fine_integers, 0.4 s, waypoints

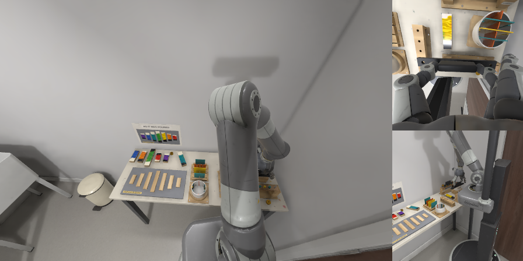R 394 -261 204, 15 -2 -99, -19 -98 0, 84, tips 0 -55 176, 30 107 171, 0 52 178, -30 98 175. Base. Camera 22 146 922, 73 -10 -67, -13 -99 0
39351,-26056,20356,31087,-2928,2420,8416,0,-5540,17571,3034,10679,17111,0,5205,17800,-3034,9785,17538,0,0,0

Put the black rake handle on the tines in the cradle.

34267,-30602,19505,31014,-3011,2270,7027,0,-4049,17421,3034,10836,17037,0,3094,17503,-3034,9820,17525,39,0,2
